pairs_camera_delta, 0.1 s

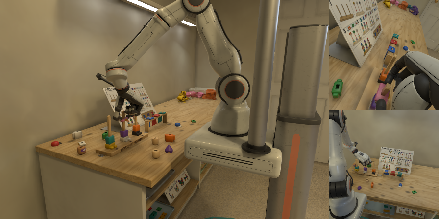R -207 54 1084, -23 93 30, 53 -14 84, 23, tips 24 35 155, 24 95 156, 9 63 94, -14 60 84, -31 58 76. Base. Camera 415, 0 -98 -21

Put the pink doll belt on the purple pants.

position x=+0 y=+31 z=+7 rotation rx=+0.0 ry=-0.1 rz=+0.1 grip=-15 thumb thumb_x=+0 thumb_y=+3 thumb_z=-1 index index_x=+0 index_y=-4 index_z=-1 middle middle_x=+0 middle_y=+0 middle_z=+0 ring ring_x=+0 ring_y=+0 ring_z=-1 little little_x=+0 little_y=+0 little_z=-1 | base forward=+0 left=+0 turn_left=+0.0
